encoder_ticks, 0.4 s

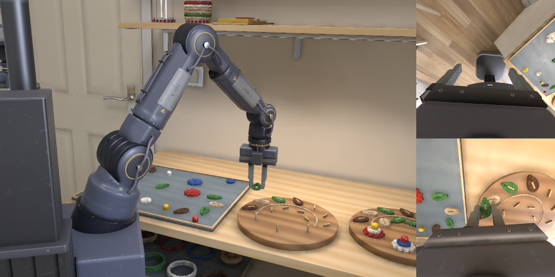R joints 60 16 -13 98 -4 48 -42, 187 -605 86, 0 1 -100, -47 -88 0, 26. L joints -31 20 -7 88 -16 81 28, 431 111 291, 0 0 -100, 0 -100 0, 110. Torso joints 492. Base. Camera -940 -178 582, 93 -22 -28, -23 -97 2
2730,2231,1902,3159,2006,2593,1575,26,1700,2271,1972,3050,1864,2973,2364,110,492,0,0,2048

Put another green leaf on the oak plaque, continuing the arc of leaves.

2889,2366,1929,2892,2081,2713,1406,20,1700,2271,1972,3049,1864,2974,2365,110,492,0,0,2048
